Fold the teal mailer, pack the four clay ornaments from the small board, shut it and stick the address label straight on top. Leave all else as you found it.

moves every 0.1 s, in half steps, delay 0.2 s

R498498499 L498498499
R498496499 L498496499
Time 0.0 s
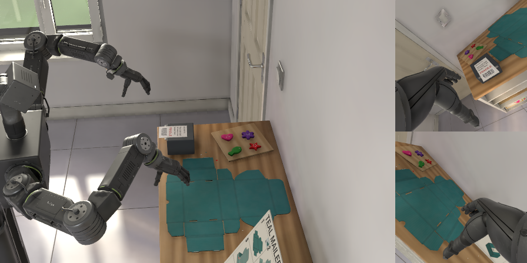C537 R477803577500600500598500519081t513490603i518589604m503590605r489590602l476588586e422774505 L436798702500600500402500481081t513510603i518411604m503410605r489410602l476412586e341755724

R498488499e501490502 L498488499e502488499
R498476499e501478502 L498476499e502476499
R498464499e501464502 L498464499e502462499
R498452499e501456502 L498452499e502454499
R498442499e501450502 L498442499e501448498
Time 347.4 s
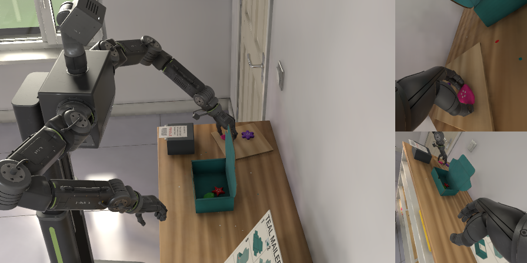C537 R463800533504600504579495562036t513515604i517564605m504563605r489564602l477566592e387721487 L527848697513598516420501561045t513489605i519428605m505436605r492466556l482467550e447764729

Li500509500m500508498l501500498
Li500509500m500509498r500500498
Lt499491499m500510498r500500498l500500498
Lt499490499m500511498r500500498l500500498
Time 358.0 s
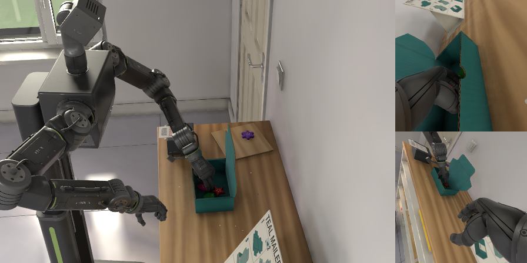C537 R463800533504600504579495562036t513515604i517564605m504563605r489564602l477566592e387721487 L504850623517598512442500582031t513482604i519435605m504443606r492465547l482465543e455788704

L499500502t500502500i500496500m500497500
Lt500510500i501489500m500488499r500501503l500501503
Lt500514500i501483500m500483499
Lt500516500i501477498m501483499r500501506l500502505
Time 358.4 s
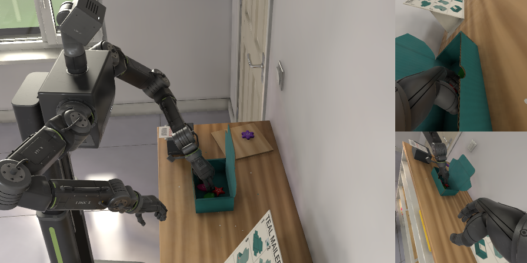C537 R463800533504600504579495562036t513515604i517564605m504563605r489564602l477566592e387721487 L504850623517598512442500581037t513484604i519432605m504438606r492465547l482465543e455788704

Li501481497
Li501494499r500501503l500500502
Li500505501r500500503l501500502
Li500509502l501500502
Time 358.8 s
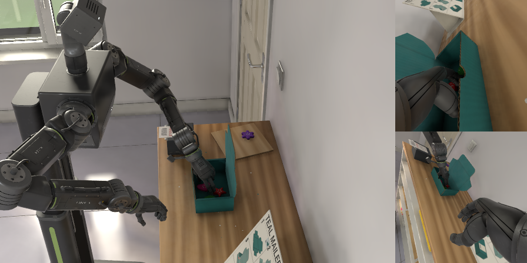C537 R463800533504600504579495562036t513515604i517564605m504563605r489564602l477566592e387721487 L504850623517598512442500581072t513500604i520409603m505421605r492466553l482467548e455788704

Li500508501
L499482502i500506501
L499452502e515478515
L500418508
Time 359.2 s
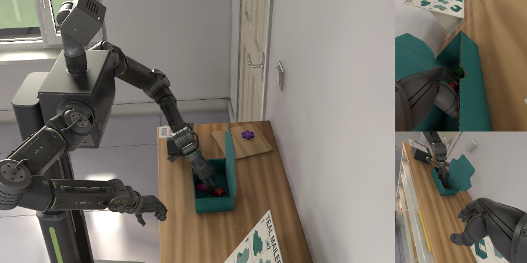C537 R463800533504600504579495562036t513515604i517564605m504563605r489564602l477566592e387721487 L504850623517598512442500581068t513501604i520418605m505421605r492466555l482467550e455788704

L501394518
L505402546
L509432583
L514466615500502500500
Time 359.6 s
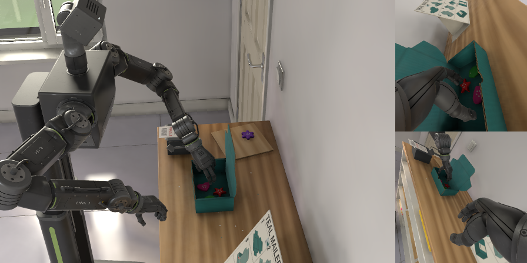C537 R463800533504600504579495562036t513515604i517564605m504563605r489564602l477566592e387721487 L505834626517598512442500581067t513501604i520421605m505421605r492466555l482467550e458780710

L515488633
L516496637
L515500637
L522502633
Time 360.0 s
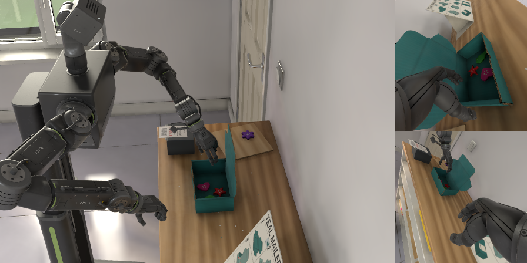C537 R463800534504600504579495562036t513515604i517564605m504563605r489564602l477566592e387721487 L508829647517598512443500582067t513501604i520421605m505421605r492466555l482467550e451769724

L535504629
L558504616
L580504604
L597504593500500500500
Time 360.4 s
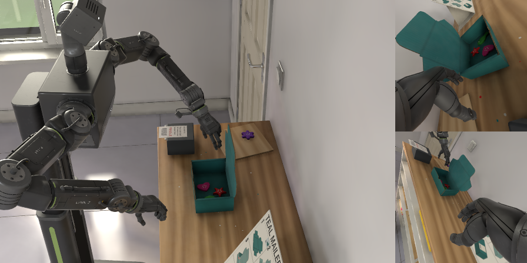C537 R463800534504600504579495562036t513515604i517564605m504563605r489564602l477566592e387721487 L513830670517598512443500582067t513501604i520421605m505421605r492466555l482467550e444759732

L604504587
L605504582
L605504582
L600502581
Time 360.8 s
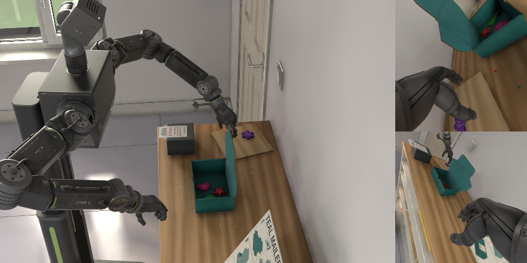C537 R463800534504600503579495562036t513515604i517564605m504563605r489564602l477566592e387721487 L531831686517598512443500582067t513501604i520421605m505421605r492466555l482467550e450759729

L595504577
L573504558
L540502530
hold
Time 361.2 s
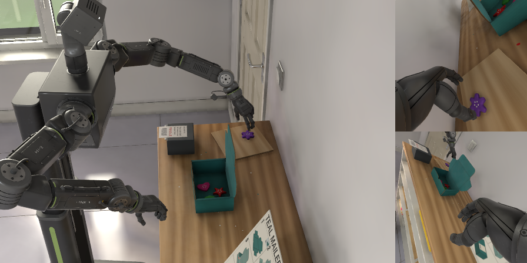C537 R463800534504600503579495562036t513515604i517564605m504563605r489564602l477566592e387721487 L548832699517598511443500582067t513501604i520421605m505421605r492466555l482467550e460764720

L498500501
hold
hold
L495526497500508500500t500499500i500501500m500501500
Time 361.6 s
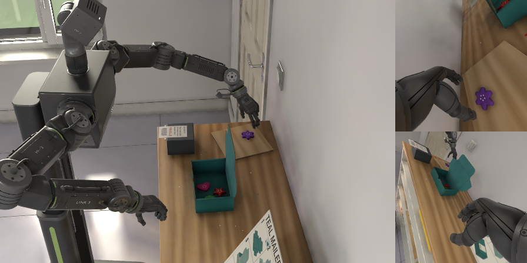C537 R463800534504600503579495562036t513515604i517564605m504563605r489564602l477566592e387721487 L550832701517598512443500582067t513501604i520421605m505421605r492466555l482467550e462764719

L493552498500516500500
L491570496500518500500
L493568498500514500500
L493560498
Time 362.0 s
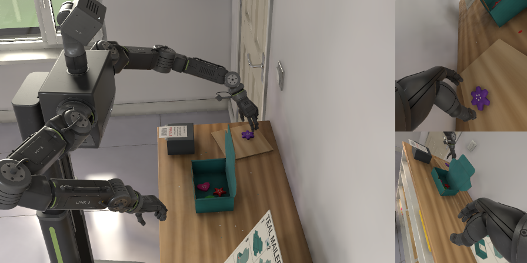C537 R463800534504600503579495562036t513515604i517564605m504563605r489564602l477566592e387721487 L550839700518598510449500586066t513500604i520422605m505422605r492466555l482467550e463769714

L495548497
L496530499
hold
hold
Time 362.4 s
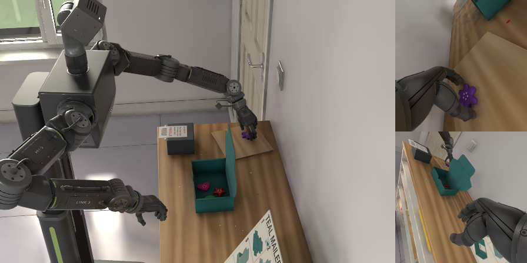C537 R463800534504600503579495562036t513515604i517564605m504563605r489564602l477566592e387721487 L549848700518598509452500588066t513500604i520422605m505422605r492466555l482467550e466774708

hold
hold
Lt500494500i500505500m500506500
hold
Lt500494500i500506500
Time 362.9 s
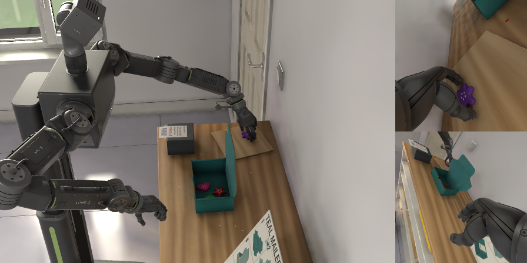C537 R463800533504600504579495562036t513515604i517564605m504563605r489564602l477566592e387721487 L549849700518598509452501588064t513499604i520421605m505423605r492466555l482467550e466774707

Lt500495500i500506500m500505500
Lt500495500i500507500m500505500
Lt500495500m500505500
Lt500495500i500507500m500505500
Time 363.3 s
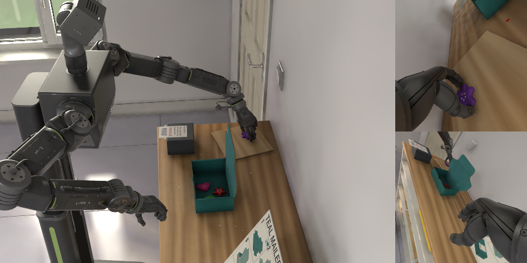C537 R463800533504600504579495562036t513515604i517564605m504563605r489564602l477566592e387721487 L549849700518598509452501588053t513492604i519424605m505430605r492466555l482467550e466774707

Lt500496500m500505500
Lt500496500i501507501m500504500
Lt500496500i501507501m500504500
Lm500504500
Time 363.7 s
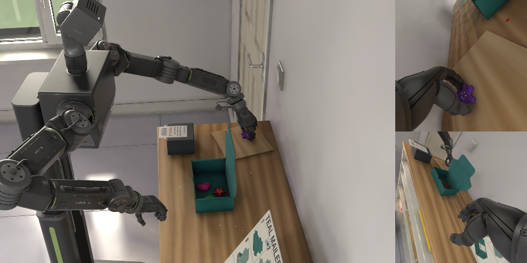C537 R463800533504600504579495562036t513515604i517564605m504563605r489564602l477566592e387721487 L549849700518598509452501587044t513487604i519426605m505436605r492466555l482467550e466774707

Lt500497500m500504500
Lt500501500i500505500m500499500
Li500505500
hold
Li500501500
Lt500494499i500504500m500503499
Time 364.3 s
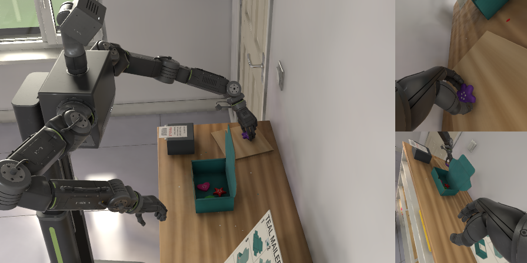C537 R463800533504600504579495562036t513515604i517564605m504563605r489564602l477566592e387721487 L549848700518598509452501587042t513486605i520427605m505437605r492466555l482467550e466774708

Lt501487498i500507500m500507499r500500498l500500498
Lt501483497i500510500m500508498
Lt501486497m500508498r500500497
Lt500487497i500510499m500511497l501500498
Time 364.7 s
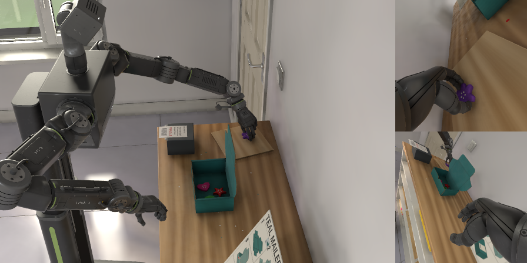C537 R463800533504600504579495562036t513515604i517564605m504563605r489564602l477566592e387721487 L549848700518598509452501587038t513483604i519427605m505437605r492466554l482467549e466774707

Lt500487497r500500498
Lr500500498l501500498
Li500508500r500500498l500500498
hold
Lt500486497r499500498l500500498
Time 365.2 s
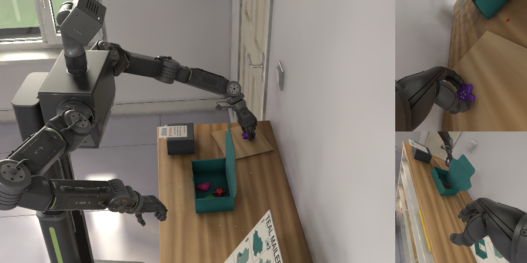C537 R463800533504600504579495562036t513515604i517564605m504563605r489564602l477566592e387721487 L549848700518598509452501587036t513482604i520430605m506438605r492466551l483467546e466774707

L496488501e500486515
L496462499
L480444487r500499498l500499499
L448442463t499490498i499504500m499507498
L418452440500498500500t500489498i499505500m499508498
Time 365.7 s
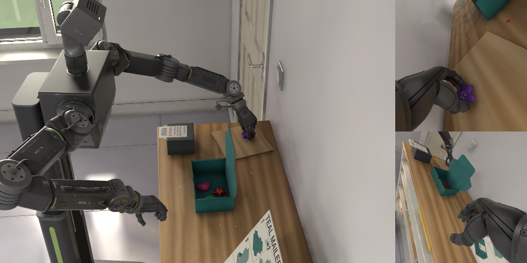C537 R463800534504600504579495562036t513515604i517564605m504563605r489564602l477566592e387721487 L549845700518598510451500587035t513482604i520431605m506438605r492467549l482467544e464770713

L399462425t500487497i499506500m499509498r500499499l500499499
L391470419498496501500t501485496i499507499m500509497
L391474417r500499500
L394476414496496501500m500509497r500499500
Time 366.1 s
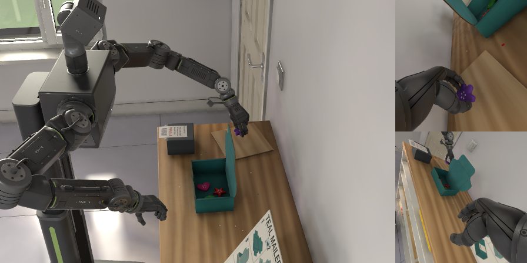C537 R463800534504600504579495562036t513515604i517564605m504563605r489564602l477566592e387721487 L536837690518598512450499587036t513483604i520431605m505439605r492465547l482466543e452762726

L399474410498496501500i500506500
L409474401498494501500
L427474392498494501500
L453478380498494501500
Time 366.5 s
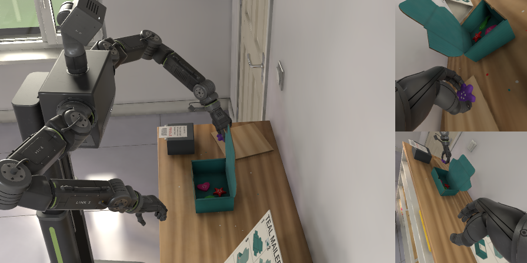C537 R463800534504600504579495562036t513515604i517564605m504563605r489564602l477566592e387721487 L518833675518598512448499585035t513483604i520431605m505439605r492464547l482465543e446758731

L482484372498494501500
L502490370498494501500
L512494369498494501500e566560425
L513514386t500490499i499504500m500506499
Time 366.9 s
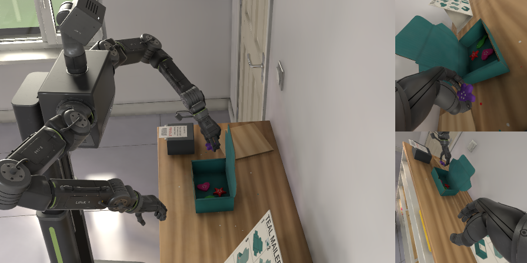C537 R463800533504600503579495562036t513515604i517564605m504563605r489564602l477566592e387721487 L511830654517598512445500583035t513482604i520431605m505439605r492464547l482465543e451766725

L508546412t500490498m500507498
L503574447t500488498i499506499
L500588477t500486497i499507499m500508497
L498582494t500485496
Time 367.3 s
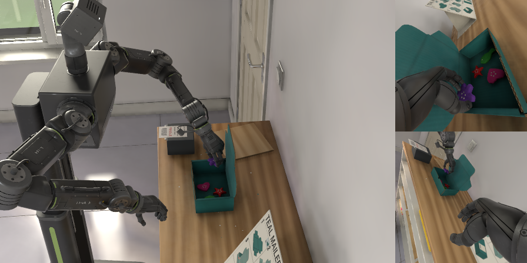C537 R463800533504600504579495562036t513515604i517564605m504563605r489564602l477566592e387721487 L513832636516598512443500582036t513483604i520431606m505439605r492464547l482465543e458774715

L497568503t500485497
L497546503m500508498
L497524503
Lt500490498i500504500m500506499
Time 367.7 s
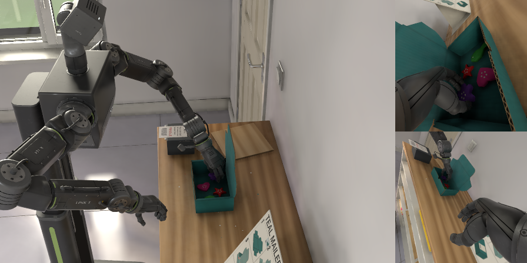C537 R463800533504600504579495562036t513515604i517564605m504563605r489564602l477566592e387721487 L514848633516598512443500582035t513482604i520431605m505439605r492464547l482465543e458782709

hold
L499502502500498500500
Lt500488498i499505500
L499502502t500486497i499506499m500507498
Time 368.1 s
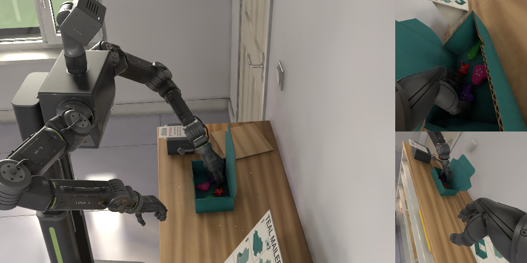C537 R463800533504600504579495562036t513515604i517564605m504563605r489564602l477566592e387721487 L513849633517598511443500582035t513483604i520431605m505439605r492464547l482465543e457782709

Lt500484497m500508498
L499502502502500499500t500492499i500503500m500504499
Lt500501500i500500501m500500501
Li500499500m500499500
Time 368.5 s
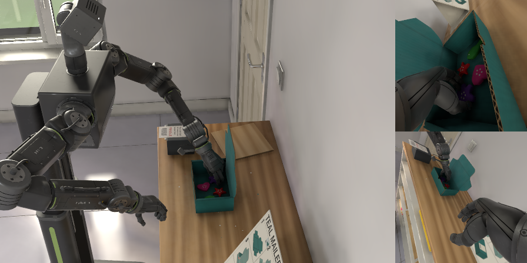C537 R463800533504600504579495562036t513515604i517564605m504563605r489564602l477566592e387721487 L514849633517598512442500582035t513483605i520431605m505439605r492464547l482465543e457783708

Lt500501500i500498500m500498500
Lt500502500i500497500m500497500
Lt500502500i500496500m500497500
Lt500511500i500489500m500488500r500500502l500500502
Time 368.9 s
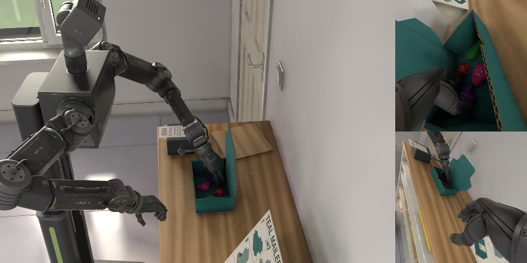C537 R463800533504600504579495562036t513515604i517564605m504563605r489564602l477566592e387721487 L514849633517598512442500582039t513485605i520430605m505437605r492464547l482465543e457783708

Li500487499m500490500r500501503l500501503
Lt500507500i500487499r500502504l500502505
Li500492499r500501505
R502500499501492498500 Ll500500503
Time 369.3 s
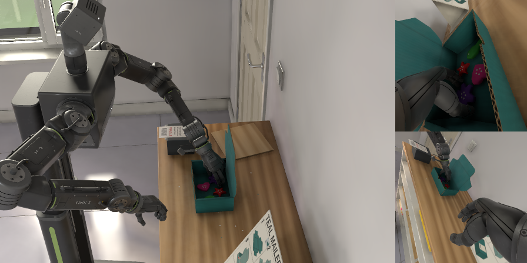C537 R463800533504600504579495562036t513515604i517564605m504563605r489564602l477566592e387721487 L514850633517598512442500582060t513495605i520418605m505427605r492465550l482466546e457783708

R509504495504480493500 Li500503500r500500503l501500501
R519508493505468488500 L499482502i500507501l501500501
R524510491506464486500 L499456502i500508501r500500502l500500501
R527510494506462486500 L498424501i500507501l500500501
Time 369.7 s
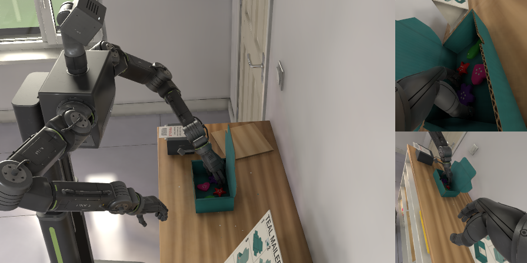C537 R465801533507600506572491569036t513515604i517564605m504563605r489564602l477566592e388722486 L513849633517598512442500582060t513495605i520419605m505426605r492466554l482467548e457783708

R529510500506460486500 L498398501i500505500l500500501
R535508513508460485500 L496390509496508499500e512444536
R544506529508460485500 L493398521491518496500e504434549
R554504551506460486500 L490418532488528495500
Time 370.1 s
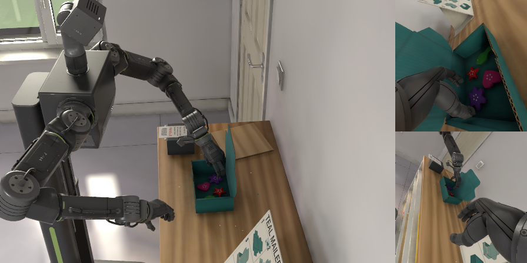C537 R471802532513598513553483583036t513515604i517564605m504563605r489564602l477566592e393730484 L514834633518598512443501582057t513495605i520426605m505426605r492466556l482467550e459776713

R565502575506460484500 L488438539486534494500
R574502591506460484500 L489454543485536492500
R576502597506460486500 L487462543483538490500
R576502597506462486500 L489464543483538490500
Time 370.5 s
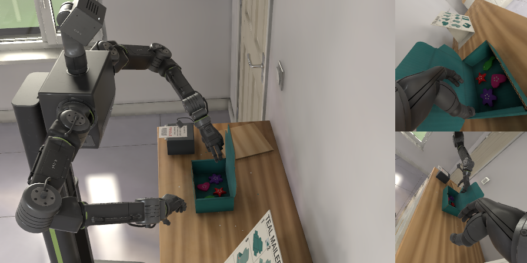C537 R482803544517596521529475592036t513515604i517564605m504563605r489564602l477566592e409739483 L512822639523597501460509591057t513495605i520426605m505426605r492466556l482467550e456765723

R575500593508462485500 L489462543483538490500
R572502590508462485500 L490462545483536492500
R570502584508462483500e613542545 L492462544483536492500
R569504582508462483500 L491464542483536490500
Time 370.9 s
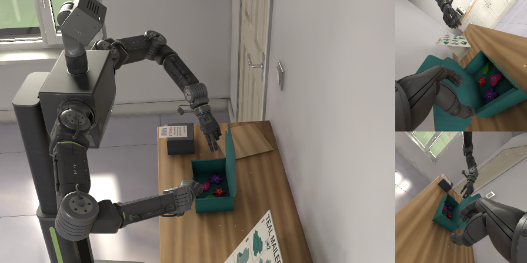C537 R496804560519594530504469595036t513515604i517564605m504563605r489564602l477566592e430748487 L510815646527595486482519596057t513495605i520426605m505426605r492466556l482467550e451756729

R568502578508462483500 L491464540483536490500
R566504577506462486500 L491464540483536490500
R562504572506464486500 L491462540483536490500
R550502556505472488500 L492468531485530492500
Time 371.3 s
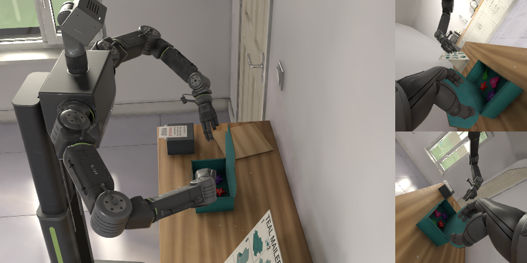C537 R508805575519590538478466591036t513515604i517564605m504563605r489564602l477566592e448755497 L509809652527592471504529596057t513495605i520426605m505426605r492466556l482467550e446754733

R528500533 L495480518
L497492505496508499500
hold
hold
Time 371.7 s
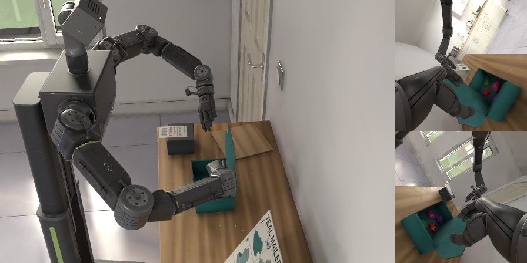C537 R515805583518589543465465587036t513515604i517564605m504563605r489564602l477566592e457759505 L508805656526589461518535592057t513495605i520426605m505426605r492466556l482467550e444754733

R497498497500500500500 L498498499
hold
hold
hold
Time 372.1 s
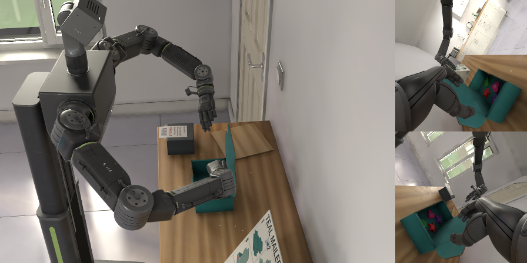C537 R515805582518589543465465587036t513515604i517564605m504563605r489564602l477566592e457759505 L508805656525589461518535592057t513495605i520426605m505426605r492466556l482467550e444754733

hold
hold
R497498497
L497498497
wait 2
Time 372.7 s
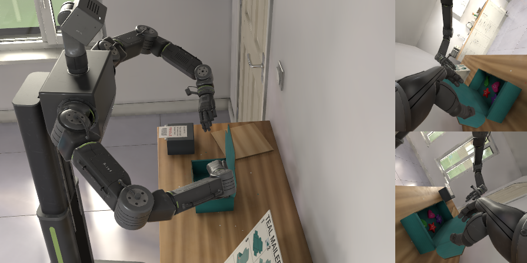C537 R515805582518589543466465587036t513515604i517564605m504563605r489564602l477566592e457759505 L508805656525589461518535592057t513495605i520426605m505426605r492466556l482467550e444754733

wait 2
Lt500502500i500498500m500504499
Lt500506500i498493500m499518492
Lt500512500i495488500m499534474
Lt500513499i494487499m500531467
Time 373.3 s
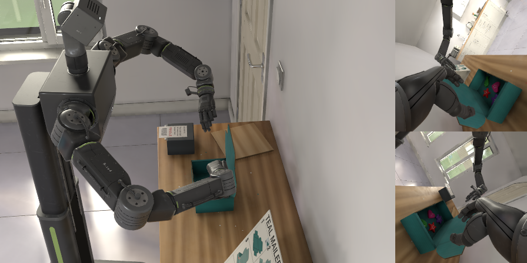C537 R515805582518589543466465587036t513515604i517564605m504563605r489564602l477566592e457759504 L508805656525589461518535592057t513496605i520425605m505429604r492466556l482467550e444754733

Lt500510498i495492498m501518467
Lt500505499
hold
Lm500500497
